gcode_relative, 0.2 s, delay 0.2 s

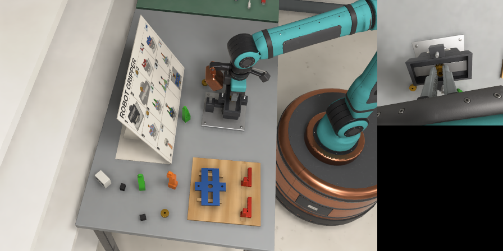R 577 -70 930, 1 0 -100, 37 93 0, 12. Camera 1012 660 2082, -18 -49 -85, -95 32 2

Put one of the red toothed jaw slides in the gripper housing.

G91 G1 X0.1 Y0.1 Z1.7 A0.0 B0.0 C0.0 S26.2
